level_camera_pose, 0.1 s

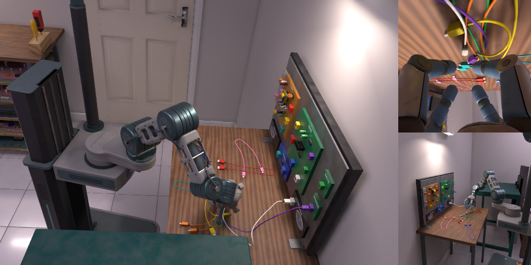R 201 990 861, 19 76 62, -55 -44 71, 42, tips 0 -31 157, 30 0 157, 0 30 157, -30 0 157. Base. Camera 1068, 6 62 78, 100 -9 0
R550747465519576562445456571042t500500500i500500500m500500500r500500500 B500500500

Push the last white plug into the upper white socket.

R551750466519577561446456572038t500504500i497500500m500496500r504500500
